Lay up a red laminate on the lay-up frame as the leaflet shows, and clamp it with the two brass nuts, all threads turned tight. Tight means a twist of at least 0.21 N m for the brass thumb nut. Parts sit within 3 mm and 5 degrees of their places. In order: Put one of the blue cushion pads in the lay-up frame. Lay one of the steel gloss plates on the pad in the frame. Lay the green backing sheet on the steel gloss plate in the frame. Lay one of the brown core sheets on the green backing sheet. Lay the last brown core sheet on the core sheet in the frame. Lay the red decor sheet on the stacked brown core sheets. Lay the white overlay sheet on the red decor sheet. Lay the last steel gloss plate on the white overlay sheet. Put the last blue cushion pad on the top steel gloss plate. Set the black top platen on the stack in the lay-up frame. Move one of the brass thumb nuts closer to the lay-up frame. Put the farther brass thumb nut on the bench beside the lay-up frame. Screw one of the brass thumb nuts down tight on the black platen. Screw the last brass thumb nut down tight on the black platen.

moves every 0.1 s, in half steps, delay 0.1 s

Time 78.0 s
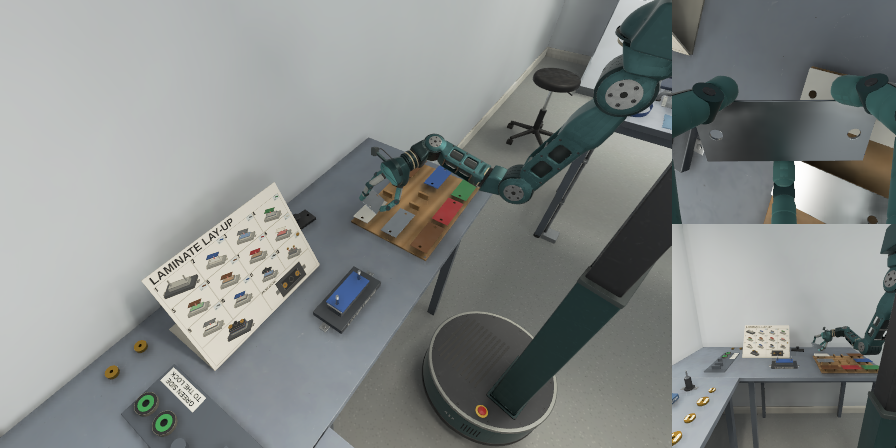C546 R524701476438578488562557554075t500455653i539523653m458524653e624671457

R484490461496494517500
R492494480497498510500
hold
R500498500
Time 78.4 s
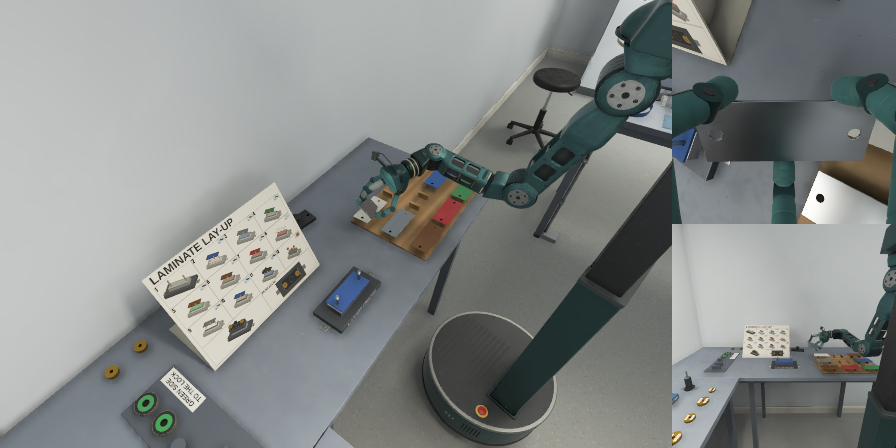C546 R520699468431570484553565555075t500455653i539523653m458524653e626672453

hold
R501500502
R501510502e498510501
R500524500e498526501
R500536500e500540500
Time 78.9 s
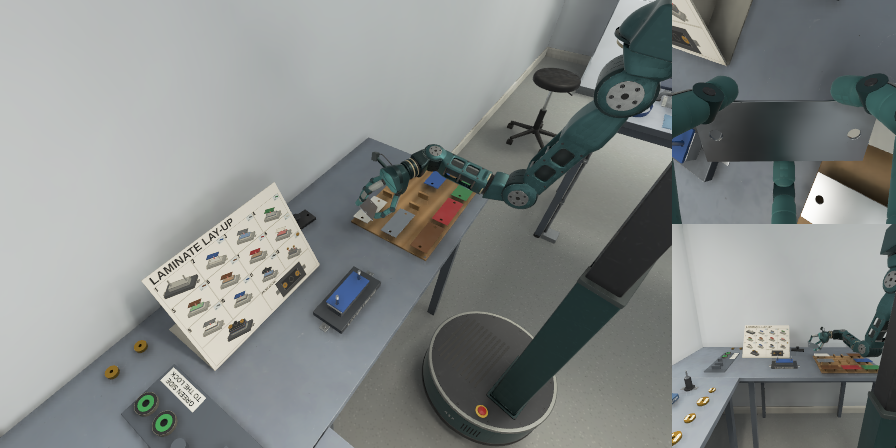C546 R520701468431570484553565555075t500456653i539523653m458524653e626673453

R500534500e500538500
R500522500e500524500
hold
hold
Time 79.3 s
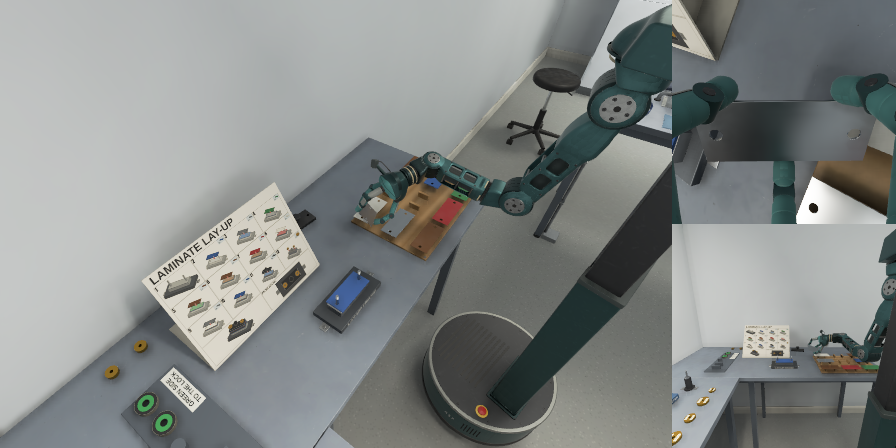C546 R520707468431570484553565555075t500456653i539523653m458524653e626680453

hold
hold
hold
R494498481502502495500
R487494458503504490500
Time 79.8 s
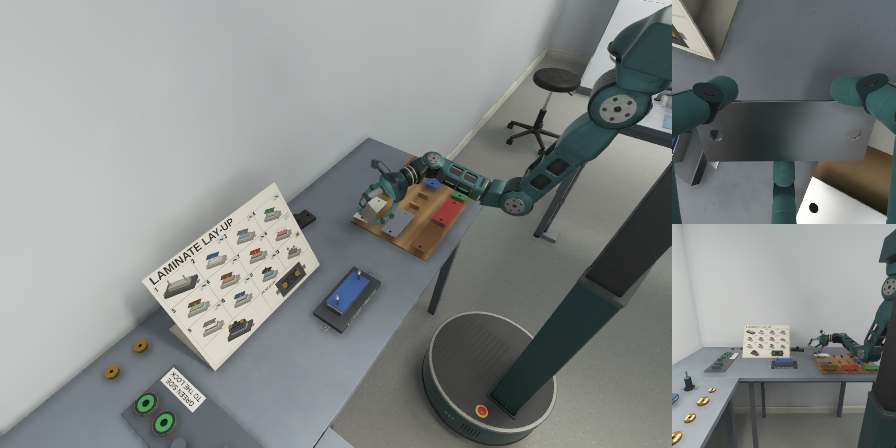C546 R520706468431570484553565555075t500456653i539523653m458524653e626680453

R480490428502506484500
R474490409503510480500
R470488393504512477500
R469488390503512475500
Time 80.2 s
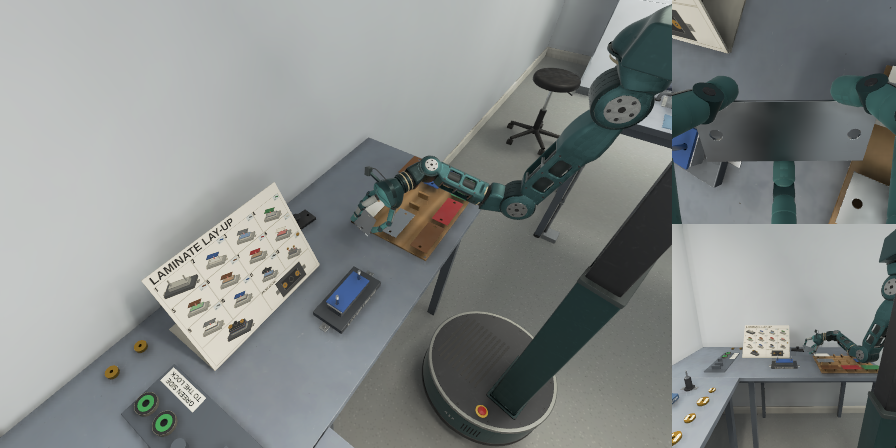C546 R516705456438578489562557553075t500456653i539523653m458524653e624680449

R467488392501512470500
R468492399499510466500
R469494407500510463500
R473496416501510461500
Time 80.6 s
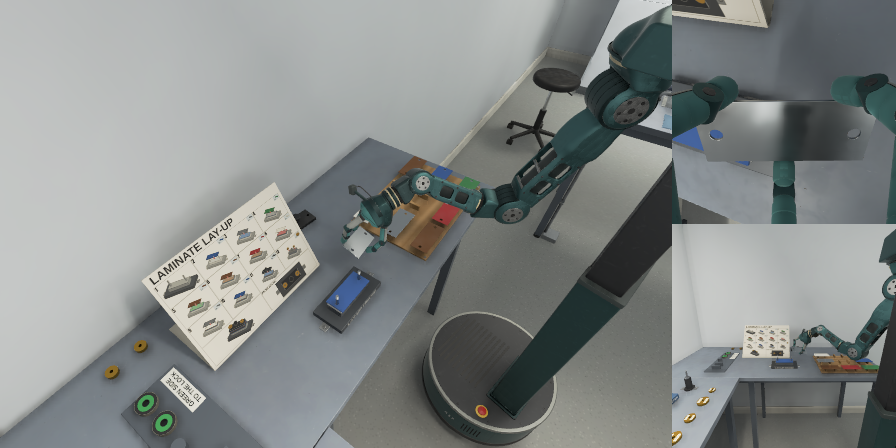C546 R510704433455589494577542549075t500456653i539523653m458524653e613676442

R475496422501508461500
R476496424502508462500
R476502425503508464500
R478508429504508466500
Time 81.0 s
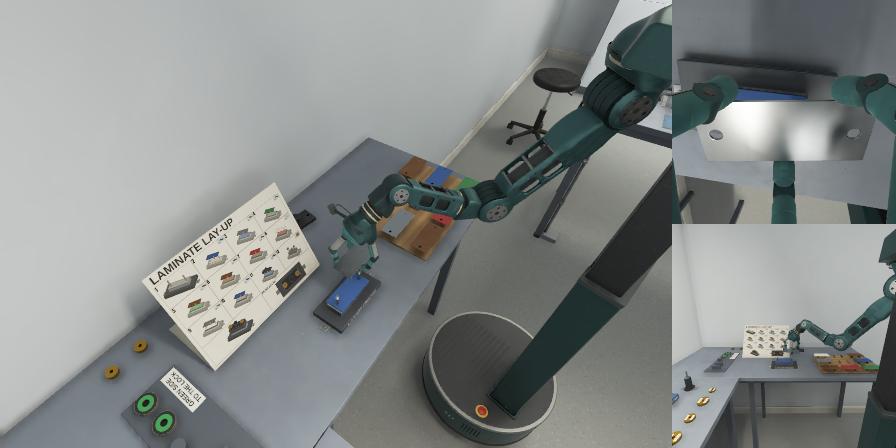C546 R505704416481598498588518544075t500456653i539523653m458524653e595665434

R484520450503506475500
R490526470501502487500
R499520487500500494500
R501506497
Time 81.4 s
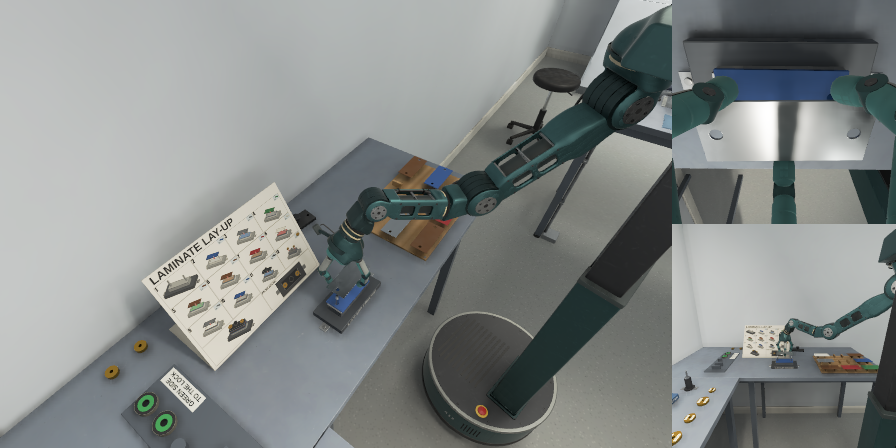C546 R502707405500600500591500540075t500456653i539523653m458524653e583652426

hold
hold
R497504499499502498500
R497508497499502496500
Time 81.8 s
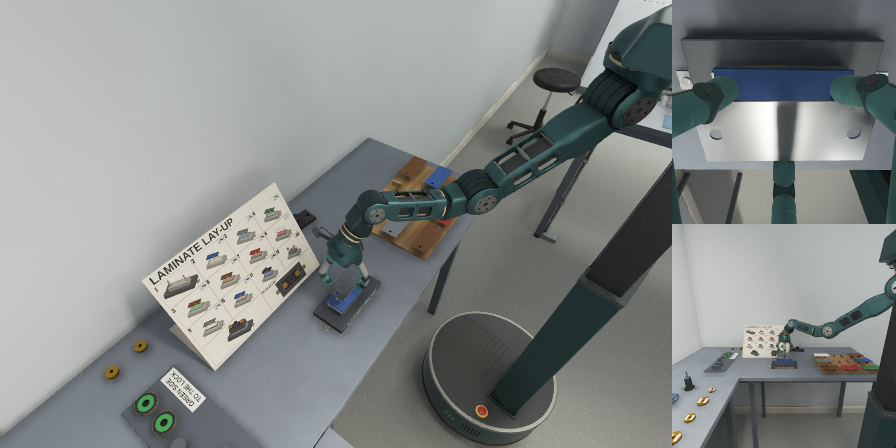C546 R502708405501600500591500540075t500456653i539523653m458524653e583651426

R497510499
R500510500
R501512502
R503514501
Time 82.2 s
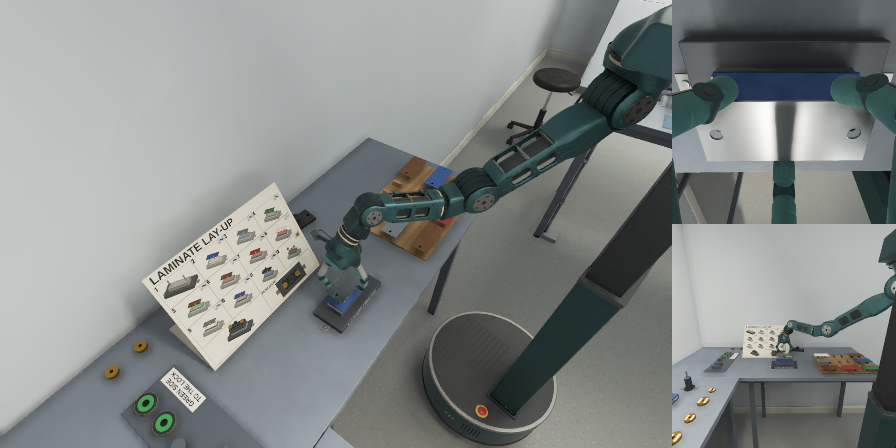C546 R502711404502600499592498540075t500456653i539523653m458524653e581650426

R502522499
R500530500
R500536500
R500536500
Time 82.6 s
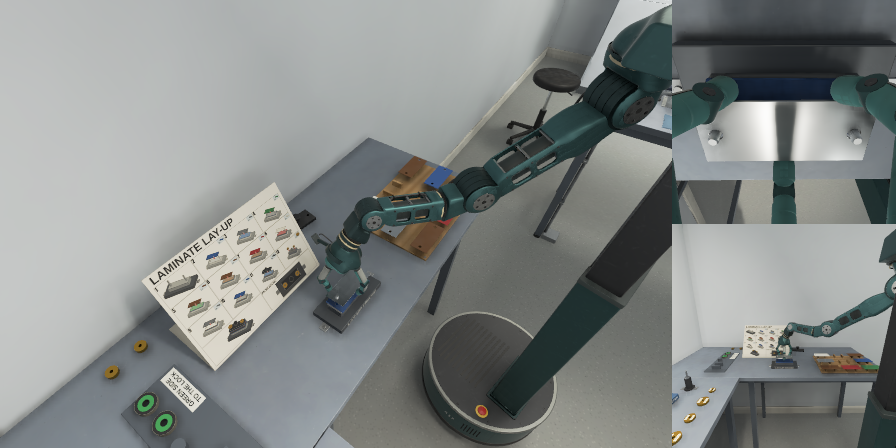C546 R502715404502600499592498540075t500456653i539523653m458524653e581649426

R500528500
R500516500
R500508500
hold
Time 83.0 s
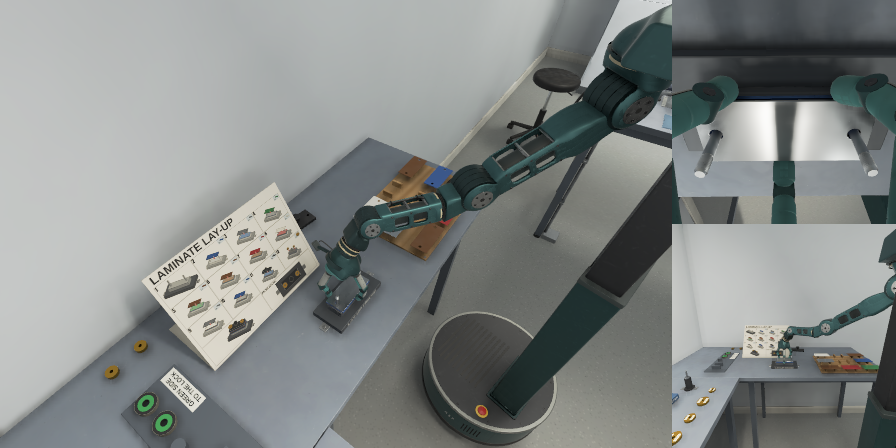C546 R502721404502600499592498540075t500456653i539523653m458524653e579647425

hold
Rt500498500i501501500m501499500
Rt500499500i501500500
Rm499500500
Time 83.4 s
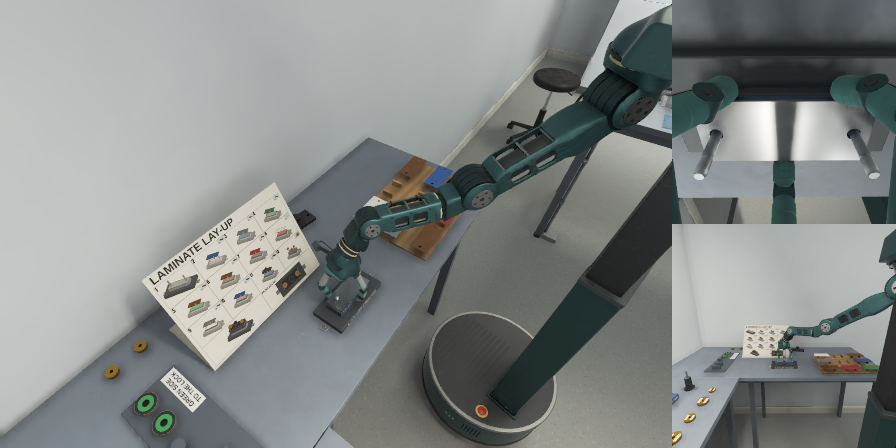C546 R502721404502600499592498540077t500455653i540523653m458524653e579647425

Ri501500500
Rt500499500i501501500m499501500
R501498502t500497500i502501500m498501500
R502482506t500492500i506503500m495503500
R504464511t500488500i510506500m491505500
R515456526500504506500t500489500i510506500
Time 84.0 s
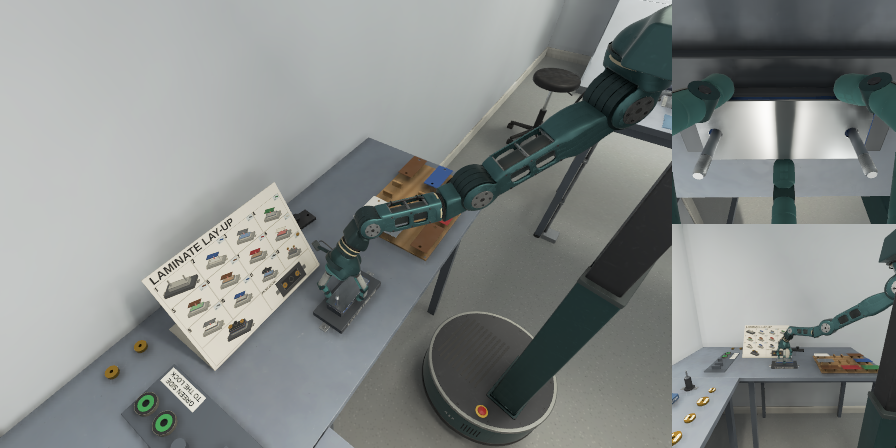C546 R502720405502600499592498540083t500451653i542524653m455526653e580648426

R524456544501508513500m496502500
R534462557500510517500
R541470576500512522500
R550480592501514523500
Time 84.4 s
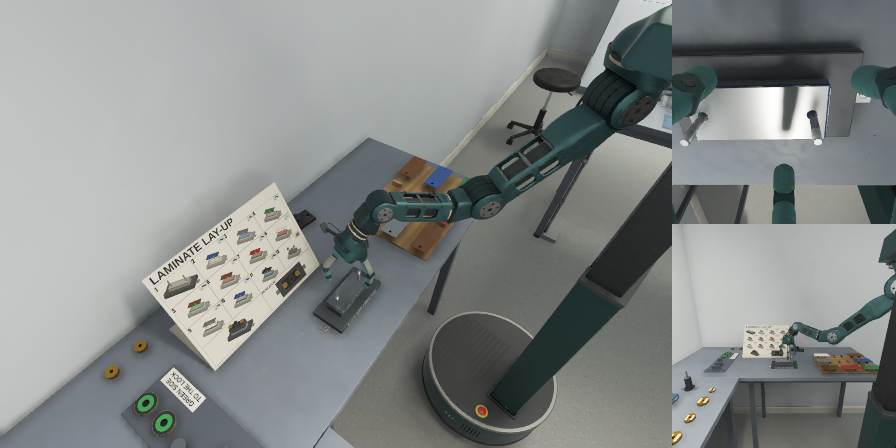C546 R506711412494600499593506536102t500440653i551530653m448530653e590661430

R554486601502514525500
R554488601502516527500
R554488601502516527500
R552488602502516527500
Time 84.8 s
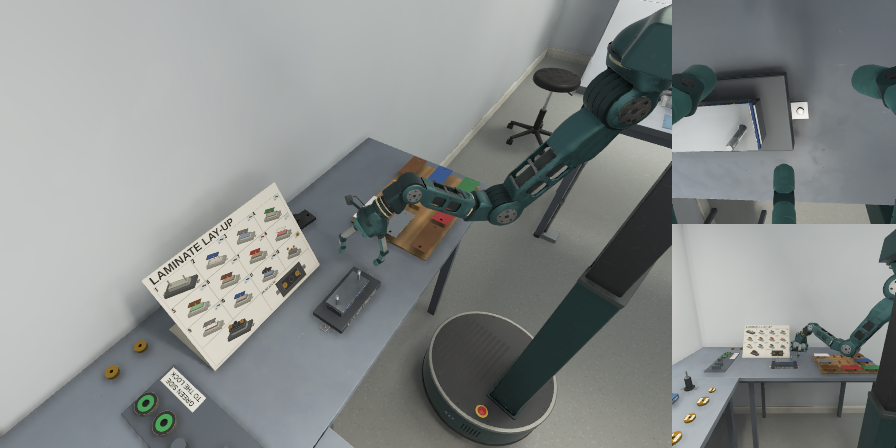C546 R516707432475597501594523526103t500440653i552530653m448530653e610675439

R553488604502516527500
R554488601502516527500
R553488599502516527500
R551488600502516527500
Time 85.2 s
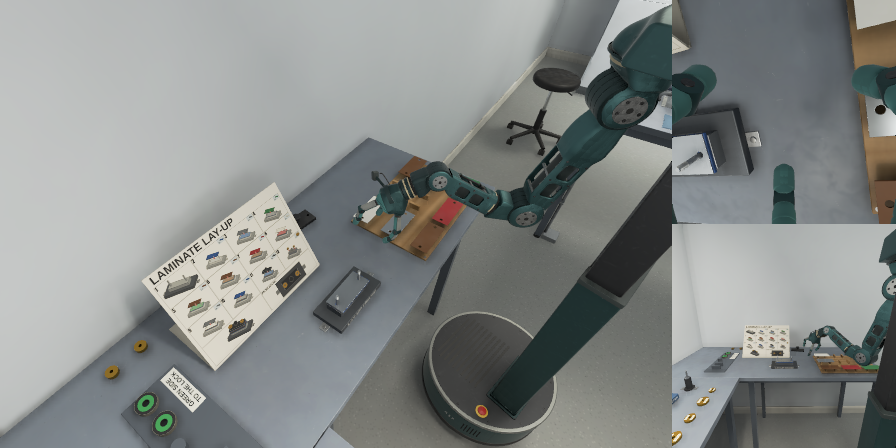C546 R526704454457590506590542516103t500440653i552530653m448530653e629681443

R551488600500516526500
R551488600500516526500
R550490596502514525500
R546490587503514525500
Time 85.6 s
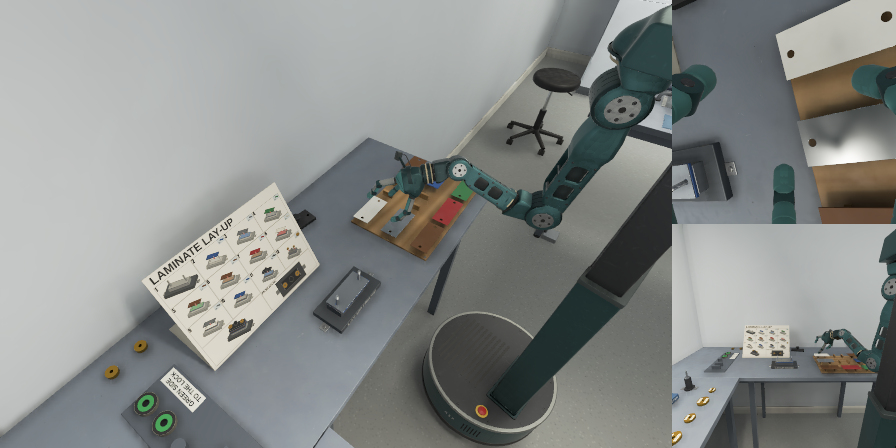C546 R537701475441580512581558506103t500440653i552530653m448530653e643683443

R536492568503512518500
R522494545501508513500
R509498522500504506500
R503500507
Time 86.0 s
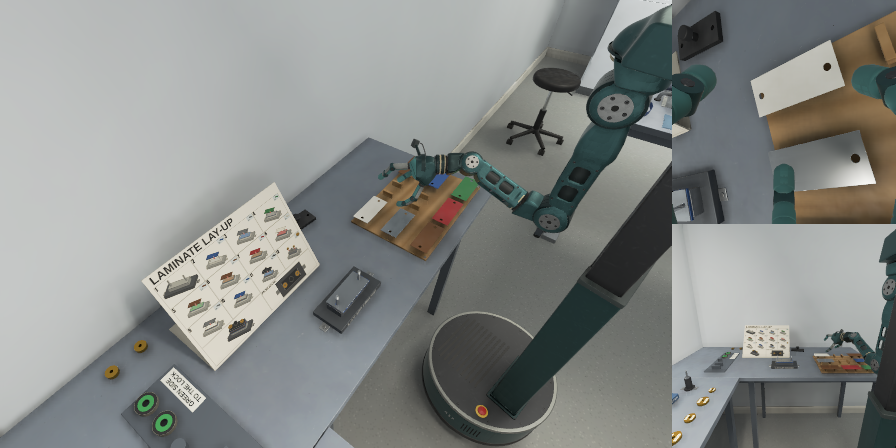C546 R544699489432571517572569501103t500440653i552530653m448530653e648684440

hold
hold
R500498500
R500488500e500490500
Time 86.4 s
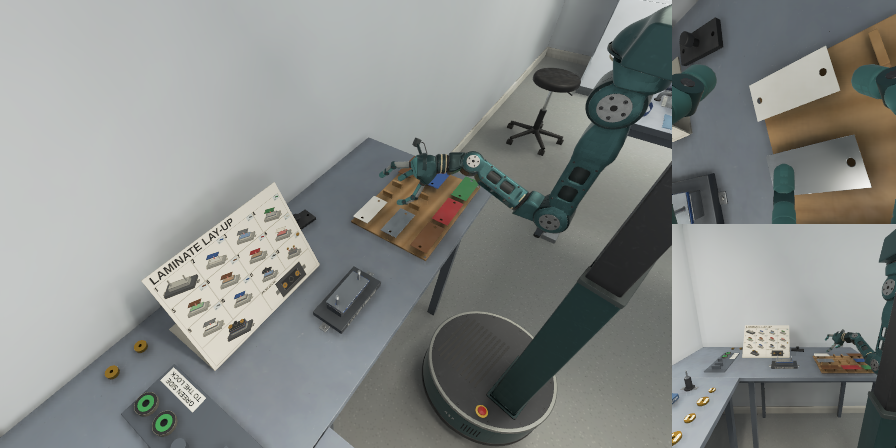C546 R545699490431570518572570500103t500440653i552530653m448530653e648684440

R498474501e500474500
R498464501e500462500
R500466500e500464500
R502480499e502478499
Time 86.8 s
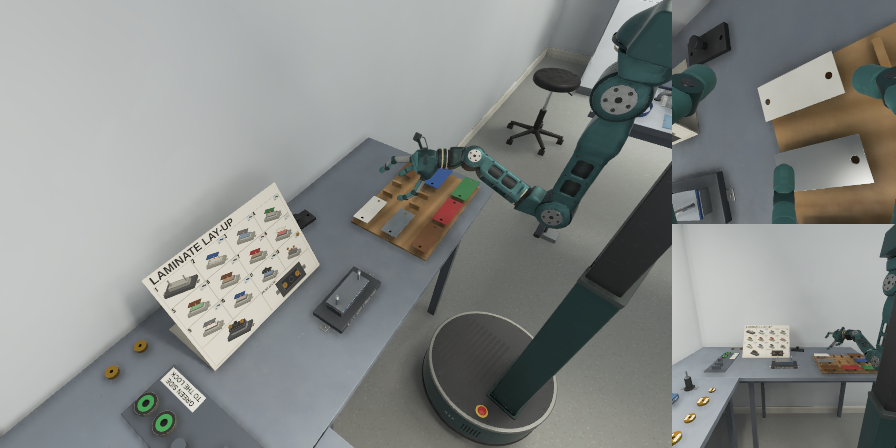C546 R544694491431570518572570500103t500440653i552530653m448530653e648679440

hold
R500500500
hold
hold
R503500501
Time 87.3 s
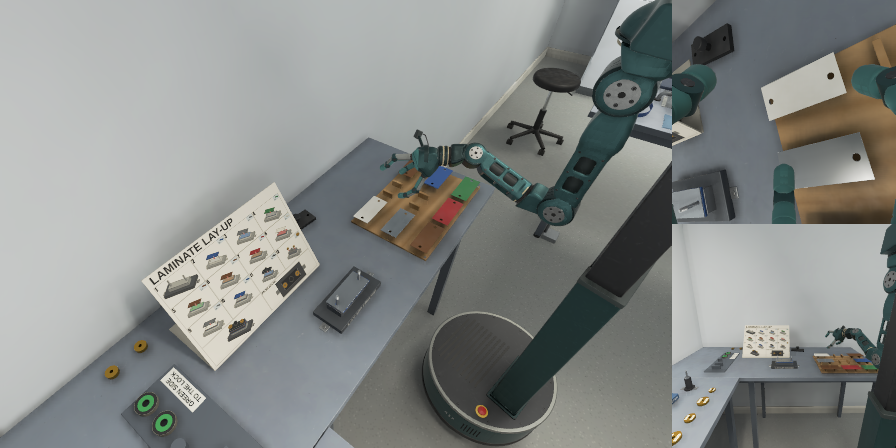C546 R545692491431571518572570500103t500440653i552530653m448530653e648676440

R518502508501496497500
R538508515503492492500
R563514528506488487500
R582518538508486482500
